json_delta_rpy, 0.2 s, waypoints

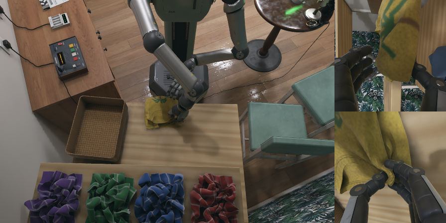R 622 -31 774, 1 -24 -97, 15 96 -24, 1, tips 0 -9 146, 23 -2 145, 0 9 149, -23 0 145. L 489 -51 747, 90 -43 -9, -8 4 -100, 66, tips 0 43 145, 23 -41 147, 0 -41 146, -23 -41 147. Base. Camera 1088 -35 2008, -38 -3 -93, -2 100 -3

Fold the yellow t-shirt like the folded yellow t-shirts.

{"right": {"position": {"x": 3.5, "y": 1.0, "z": 0.0}, "grip": 0.00, "thumb": {"thumb_x": 0.0, "thumb_y": 12.5, "thumb_z": -5.6}, "index": {"index_x": 0.0, "index_y": -2.4, "index_z": -1.2}, "middle": {"middle_x": 0.0, "middle_y": -11.3, "middle_z": -4.6}, "ring": {"ring_x": 0.0, "ring_y": -1.1, "ring_z": -0.5}}, "left": {"position": {"x": -0.2, "y": -0.4, "z": -0.8}, "rotation": {"roll": 0.1, "pitch": 0.0, "yaw": 0.0}, "thumb": {"thumb_x": 0.0, "thumb_y": 1.1, "thumb_z": 0.0}, "index": {"index_x": 0.0, "index_y": -0.1, "index_z": -0.1}, "middle": {"middle_x": 0.0, "middle_y": -0.1, "middle_z": -0.1}, "ring": {"ring_x": 0.0, "ring_y": -0.4, "ring_z": 0.0}}, "base": {"forward": 0.2, "left": 0.0, "turn_left": 0.0}}
